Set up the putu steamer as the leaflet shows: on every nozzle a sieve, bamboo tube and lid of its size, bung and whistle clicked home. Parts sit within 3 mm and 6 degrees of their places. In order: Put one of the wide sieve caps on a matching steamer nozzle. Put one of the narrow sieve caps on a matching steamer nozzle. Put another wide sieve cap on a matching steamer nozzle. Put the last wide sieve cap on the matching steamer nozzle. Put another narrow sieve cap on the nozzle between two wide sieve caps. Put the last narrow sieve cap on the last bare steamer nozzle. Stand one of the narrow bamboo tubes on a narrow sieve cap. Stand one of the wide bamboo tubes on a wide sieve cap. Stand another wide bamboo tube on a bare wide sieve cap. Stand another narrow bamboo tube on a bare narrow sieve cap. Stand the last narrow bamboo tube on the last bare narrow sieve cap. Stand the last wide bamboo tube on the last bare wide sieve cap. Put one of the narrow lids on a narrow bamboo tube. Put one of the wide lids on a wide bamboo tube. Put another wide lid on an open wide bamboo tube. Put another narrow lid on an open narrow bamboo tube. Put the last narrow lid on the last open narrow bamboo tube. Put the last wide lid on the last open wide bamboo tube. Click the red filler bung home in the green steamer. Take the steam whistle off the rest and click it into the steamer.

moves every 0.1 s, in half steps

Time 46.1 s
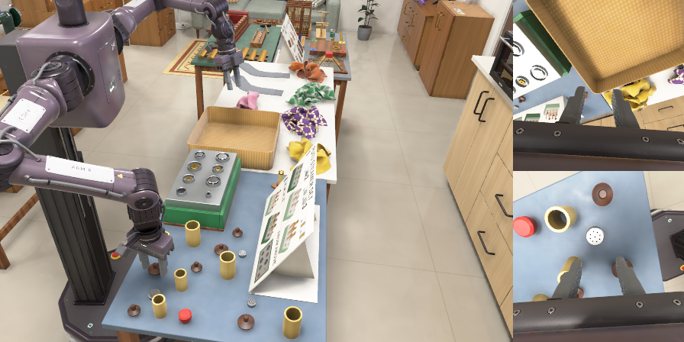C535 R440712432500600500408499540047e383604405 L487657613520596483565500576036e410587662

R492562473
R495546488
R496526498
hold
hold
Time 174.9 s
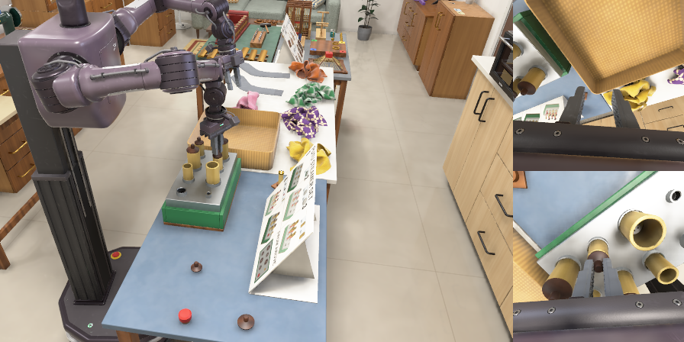C535 R475686543500600500438500422013e458588477 L488657614520596483565500576036e410588662

R499502499
hold
hold
R497500497500500500512
hold
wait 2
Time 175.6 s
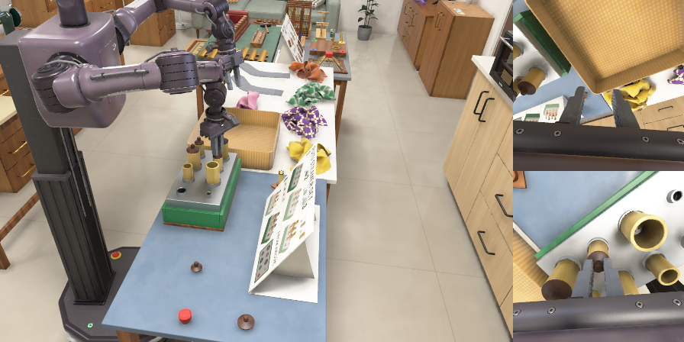C535 R475687543500600500438500422021e458588477 L488657614520596483565500576036e410588662

hold
hold
R497494500
R497478497
R496460493501500499504
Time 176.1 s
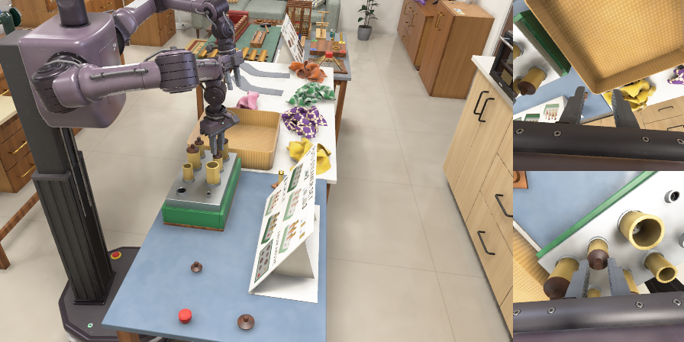C535 R475684543500600500438500422025e458587477 L488657614520596483565500576036e410588662

R495452473
R492456448500500500500
R491476423e484478437
R487498407
R486516400
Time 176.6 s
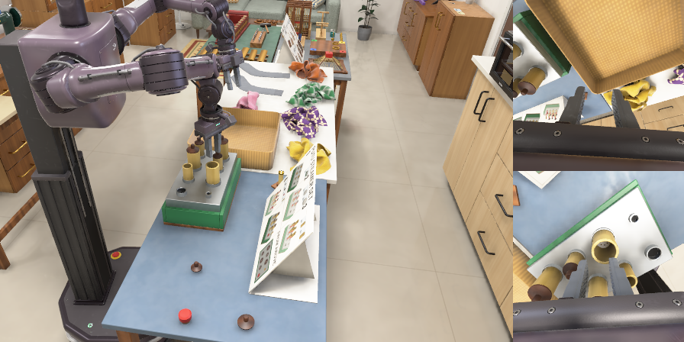C535 R473678525501600500438500422029e454581461 L488657614520596483565500576036e410588662

R488524401
R486528403
R486530403
R489532403e462510432
R489532403
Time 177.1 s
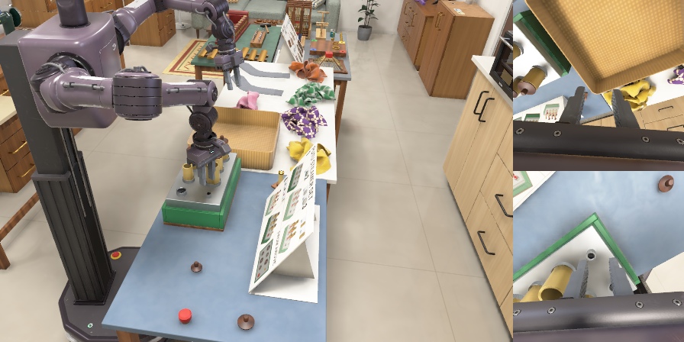C535 R471686498500600500438500422029e445585438 L488657614520596483565500576036e410588662

R488530404
R486532403
R486532403
R488534404e443534444
R489538409e442544450
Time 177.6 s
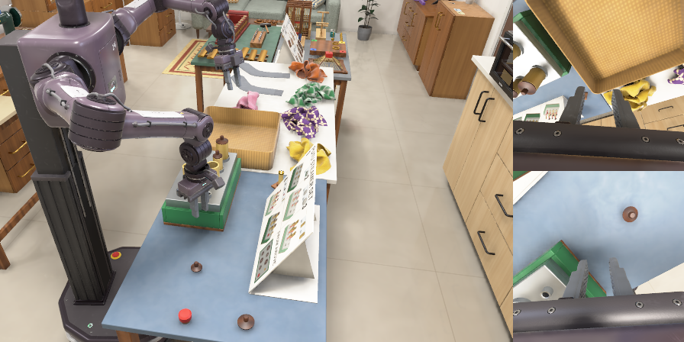C535 R467696472500600500438500422029e429591421 L488657613520596483565500576036e410588662

R489546411e445544458
R491558420e454542469
R492568430e470538481
R493570450
R496564469
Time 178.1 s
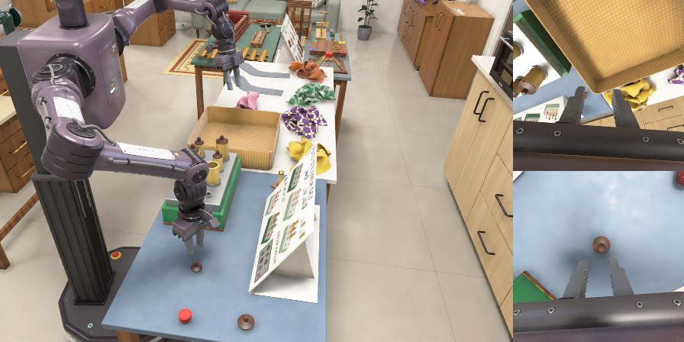C535 R465713453500600500438500422029e418602413 L488657613520596483565500576036e410588662

R498550486
R499534496e505520503
R497516500e503518503
hold
hold
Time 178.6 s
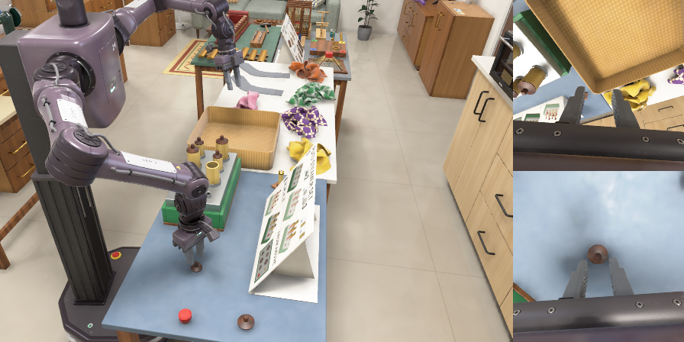C535 R465720452500600500438500422029e419606414 L488657613520596483565500576036e410588662

hold
hold
hold
R499500501
hold
R499498501
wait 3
R499512499
R499526499
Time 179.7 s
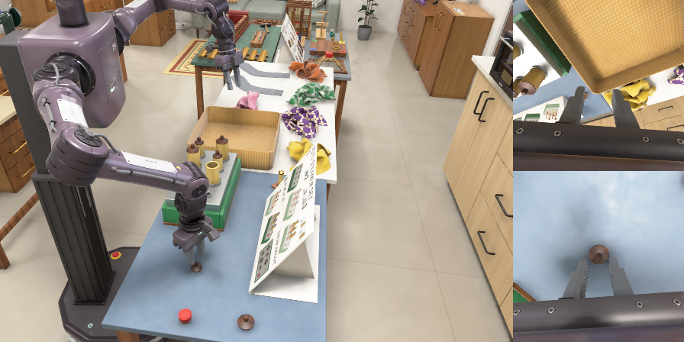C535 R465721452500600500438500422029e419607414 L488657613520596483565500576036e410588662

R499528499
R497520500
R499512501
R497506500
hold
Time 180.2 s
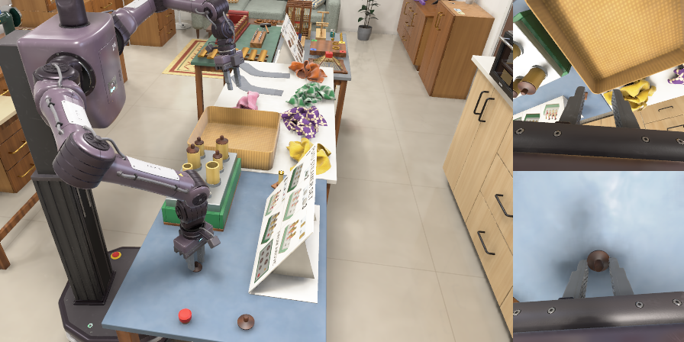C535 R465726452500600500438500422029e421609415 L488657613520596483565500576036e410588662

hold
R500498500500500500482
hold
hold
R497500500
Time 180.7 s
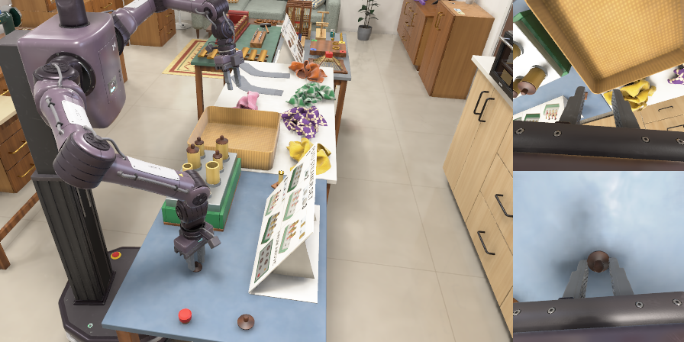C535 R466726452500600500438500422027e421609415 L488657613520596483565500576036e410588662

hold
hold
R499496501500500500495
R497482508
R495466518500500500495
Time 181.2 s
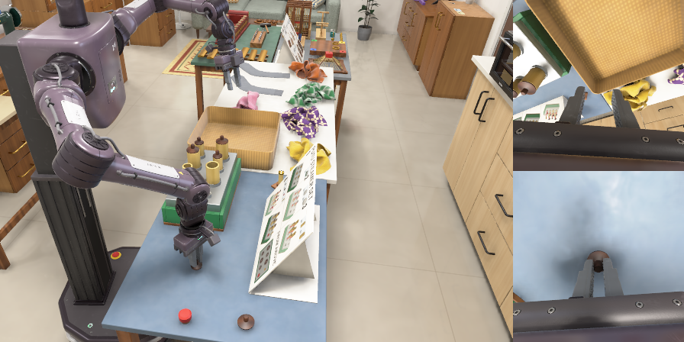C535 R465724454500600500438500422012e421608415 L488657613520596483565500576036e410588662

R489454539
R486446563500500500504
R484442578
R482444582e537484521
R482446582
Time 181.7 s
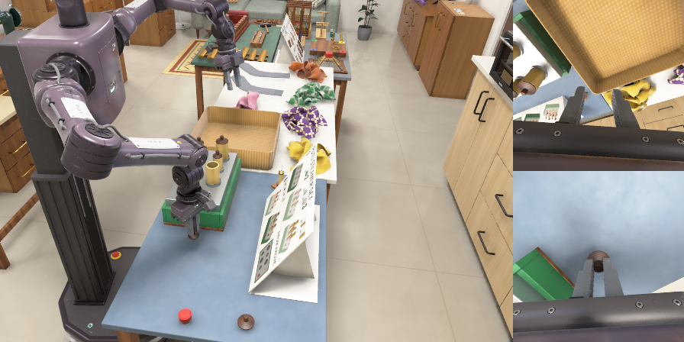C535 R462709472500600500438500422013e425605417 L488657613520597483565500576036e410588662

R483446584
R483446584
R481446584
R481446584e556478552 Le504500499
R481448584e560454565
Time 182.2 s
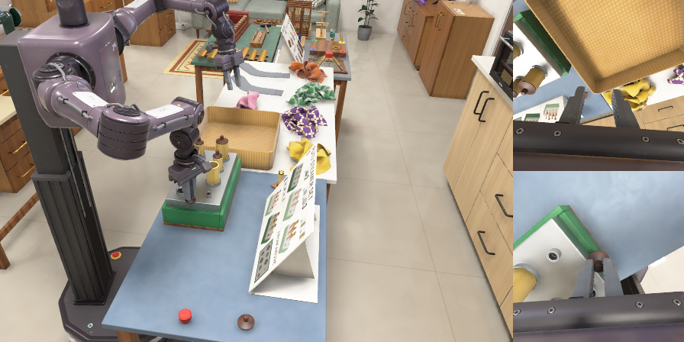C535 R457694496500600500438500422013e438600428 L488657613520596483565500576036e410588662

R481448584e556436573
R482448582e548442575
R483448584e540444579
R482452585e534442587
R483464574e523448581
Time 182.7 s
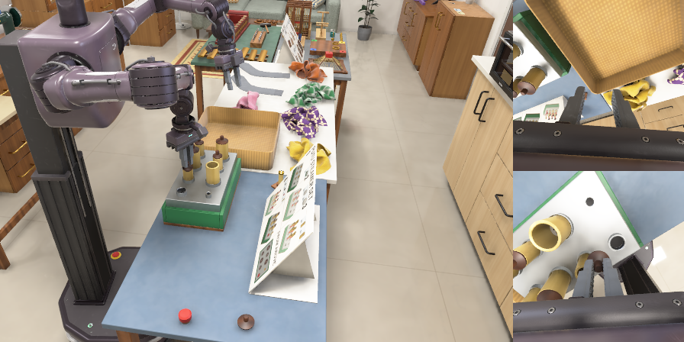C535 R453681519500600499438500422013e451584450 L488657614520596483565500576036e410588662

R486476563e517470565
R490494543
R493510525
hold
R497502500
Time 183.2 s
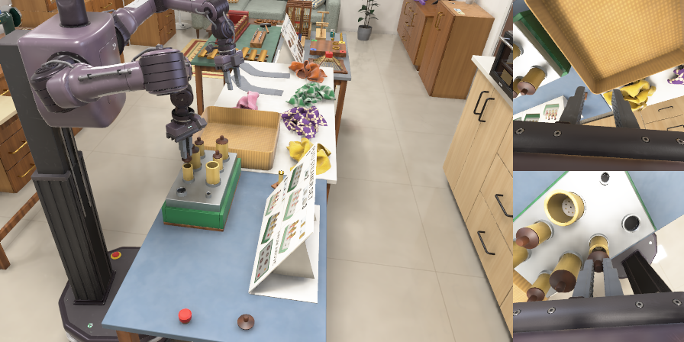C535 R451680528500600500438500422013e454581461 L488657614520596483565500576036e410588662

hold
hold
hold
hold
R499500496
hold
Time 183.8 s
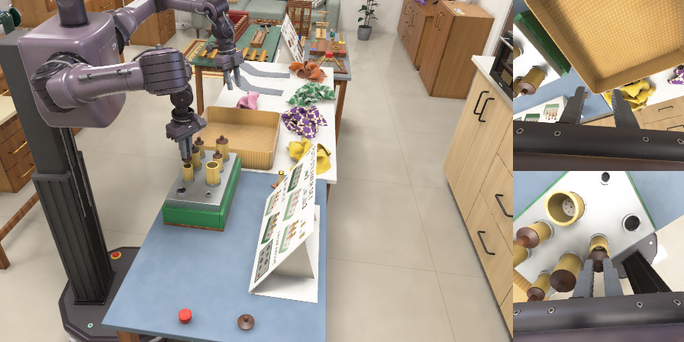C535 R451680528500600500438500422013e454581461 L488657614520596483565500576036e410588662

hold
hold
R497510497
R497522497
R497524497
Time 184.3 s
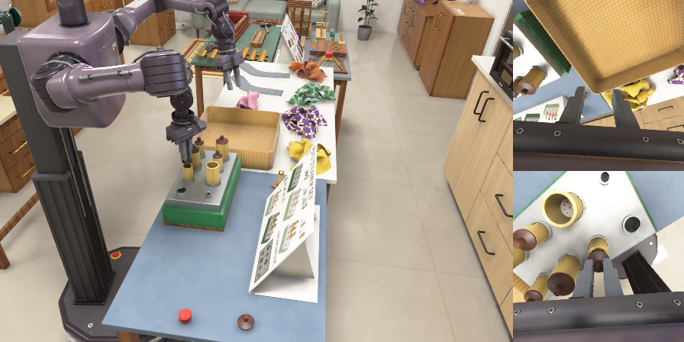C535 R451683528500600500438500422013e455583461 L488657614520596483565500576036e410588662

R497518497
R499512499
R499508499
R497506497
R497504497
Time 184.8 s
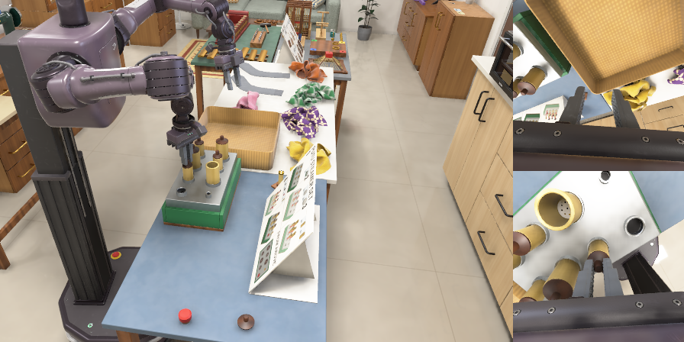C535 R451687528500600500438500422013e455585461 L488657614520596483565500576036e410588662

hold
hold
R499500499500500500512
hold
hold
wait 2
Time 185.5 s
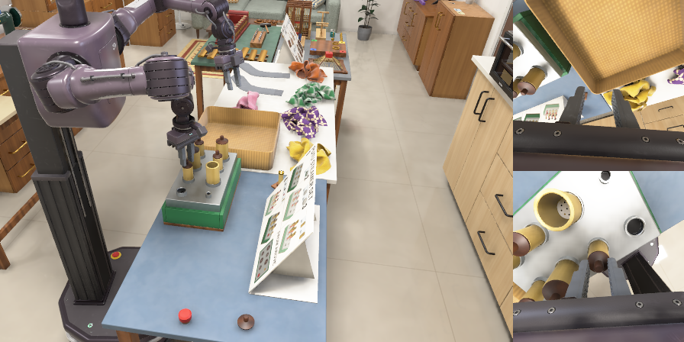C535 R452687528500600500438500422025e455585462 L488657614520596483565500576036e410588662

hold
R497494497
R497476497
R501458492500500500504
R509454471
R519460449
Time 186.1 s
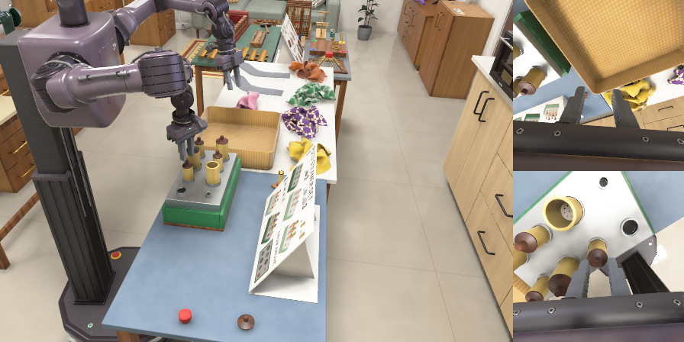C535 R453680525500600500438500422028e453581457 L488657614520596483565500576036e410588662

R529480424e466484431
R536504407e461496422
R537522403e462512427
R539530405e463518434
R538532407
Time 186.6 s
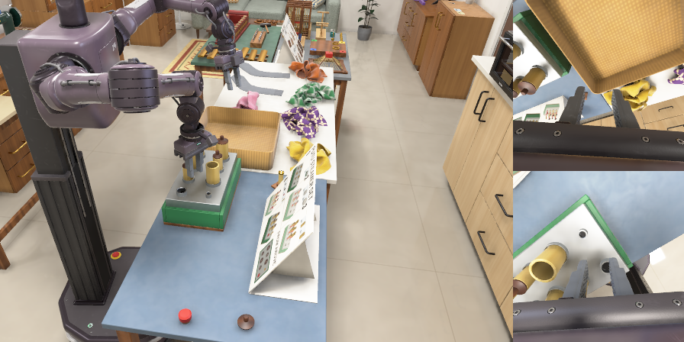C535 R462681501499600500438500422029e443581437 L488657613520596483565500576036e410588662

R538534407
R537536406
R539534405
R537534406e467530460
R537534406
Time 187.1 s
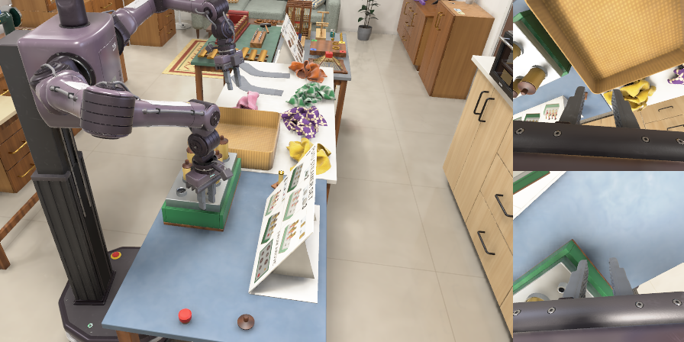C535 R473691476499600500438500422029e432588424 L488657614520596483565500576036e410588662

R538536407e478534475
R538534407e479532479
R537534406 Le503494497
R538532407500500497500e495522494
R540532409e498528494
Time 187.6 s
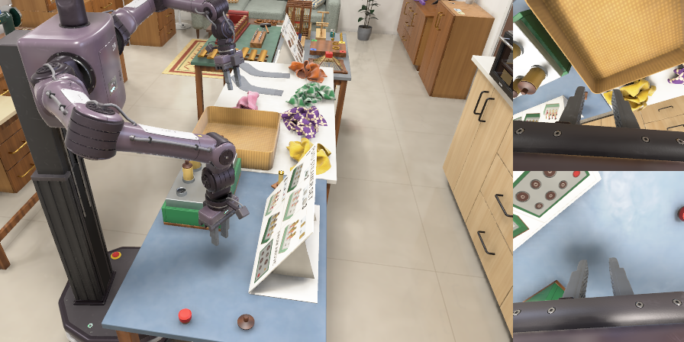C535 R485701450500600500438500422029e427596419 L488657613520596483565500576036e409587662

R536536407 Le506502498
R537536409
R540534409
R540532409
R537534412
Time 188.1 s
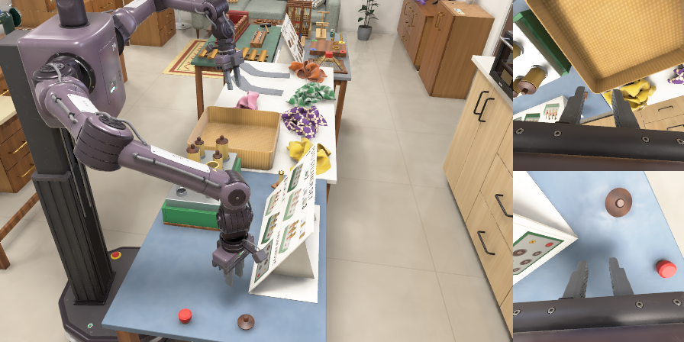C535 R495711424500600501438500422029e431603421 L488657613520596483565500576036e410587662

R532534418
R527530431
R519524452
R512518471
R504508486
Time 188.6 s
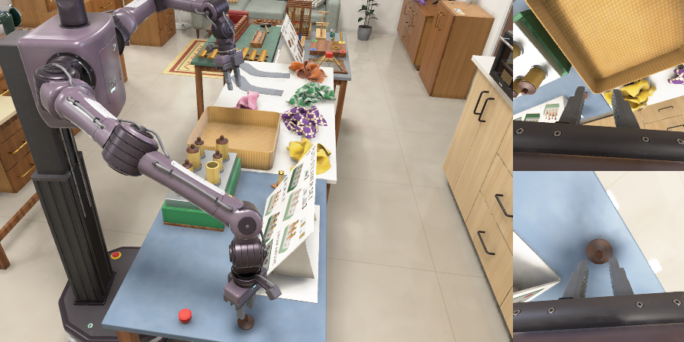C535 R503719408500600501438501422029e440612430 L488657613520596483565500576036e409587662

hold
hold
hold
hold
R497498503
R496498504
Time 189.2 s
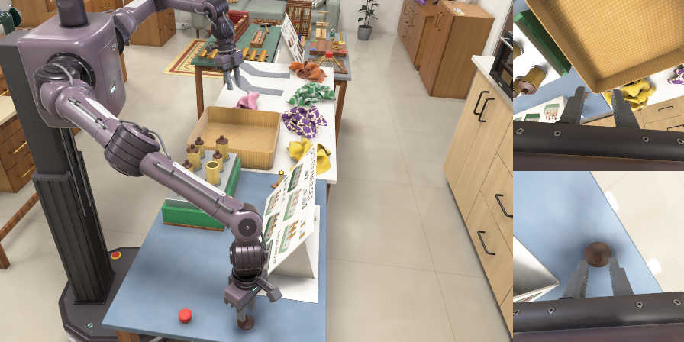C535 R503720407500600500438500422029e440612431 L488657613520596483565500576036e409587662

hold
hold
hold
R497512500
R497524500
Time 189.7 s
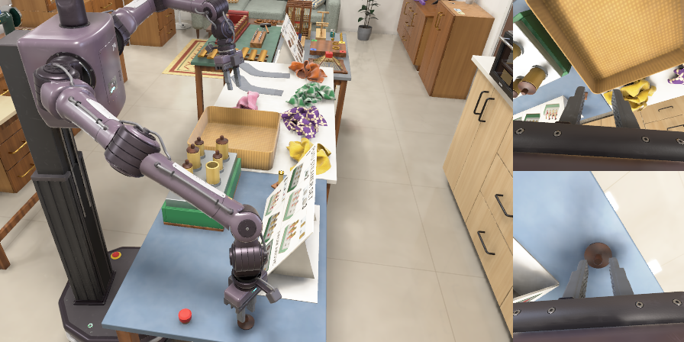C535 R503722407500600500438500422029e440613431 L488657613520596483565500576036e409587662

R497526503
R499520501
R496512501
R496504501
R496500501
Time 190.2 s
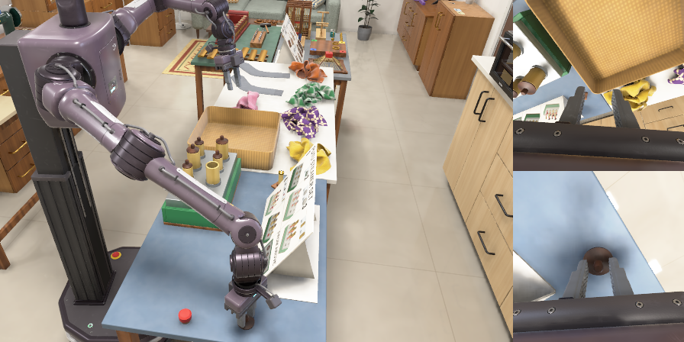C535 R503726408500600500438500422029e441617434 L488657613520596483565500576036e409587662

hold
R496498501500500500482
hold
hold
hold
hold
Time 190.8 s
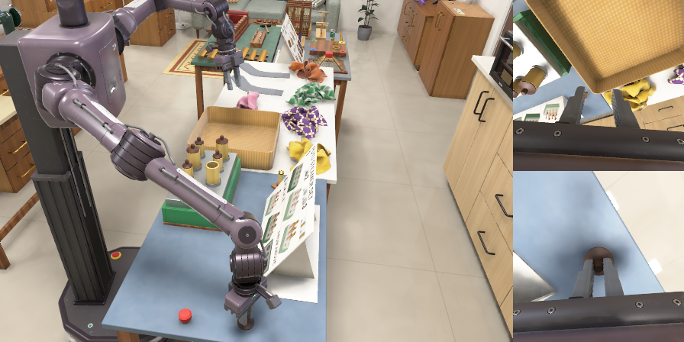C535 R503726407500600500438500422013e441618434 L488657613520596483565500576036e409587662

hold
R499494501500500500495
R496476504500500500495
R494454511500500500504
R488434529
